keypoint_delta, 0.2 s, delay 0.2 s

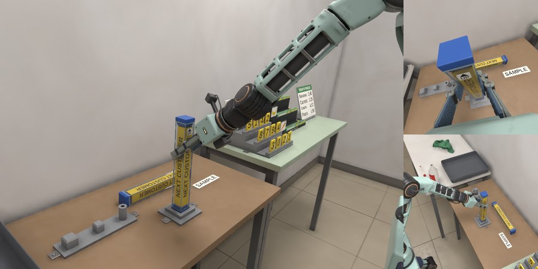R -32 328 793, -57 68 46, 64 2 77, 37. Base. Camera 535, 2 32 95, 100 -7 0

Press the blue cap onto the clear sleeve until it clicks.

R501501495505499511493497496 B500500500
